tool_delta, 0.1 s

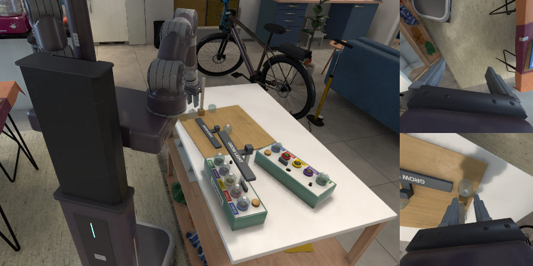R 8 710 1257, 11 98 13, -77 0 64, 34. L -657 509 1198, 0 100 0, -98 0 22, 94. Base. Camera 803, 4 58 81, 100 -6 0

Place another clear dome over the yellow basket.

R499499501 L500500500500500500500 B500500500
